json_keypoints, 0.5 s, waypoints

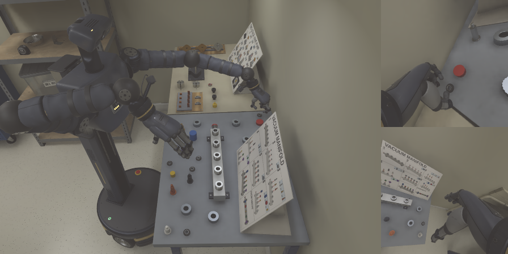R 537 -290 433, 0 0 -100, 100 0 0, 96, tips 15 -12 123, 21 106 124, 4 106 125, -13 107 122, -28 104 102. L 713 406 35, -1 0 -100, -95 31 1, 21, tips 17 -22 106, 17 -72 108, 6 -44 74, -10 -40 66, -22 -39 60. Base. Camera 833 -791 1062, -30 65 -69, 93 35 -7
{"right": {"points": [537.0, -289.6, 553.5, 478.9, -289.6, 433.5, 594.9, -289.6, 433.4], "thumb": [14.9, -12.0, 123.1], "index": [21.1, 105.6, 124.2], "middle": [3.9, 106.3, 125.3], "ring": [-12.5, 106.7, 121.6], "little": [-28.1, 104.4, 102.2]}, "left": {"points": [714.1, 405.6, 155.3, 694.0, 411.8, 35.4, 732.7, 399.3, 35.2], "thumb": [16.9, -22.2, 106.0], "index": [16.6, -72.1, 107.7], "middle": [6.0, -43.6, 74.2], "ring": [-10.1, -40.4, 66.0], "little": [-21.7, -39.1, 59.7]}, "base": [0.0, 0.0, 0.000]}

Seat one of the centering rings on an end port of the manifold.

{"right": {"points": [536.3, -289.7, 553.9, 478.2, -289.7, 433.9, 594.2, -289.6, 433.8]}, "left": {"points": [714.4, 407.7, 144.5, 695.3, 414.2, 24.4, 734.0, 401.4, 24.5], "thumb": [17.0, -22.1, 106.0], "index": [17.1, -72.5, 107.6], "middle": [6.1, -43.6, 74.3], "ring": [-10.1, -40.6, 65.9], "little": [-21.2, -39.1, 58.9]}}
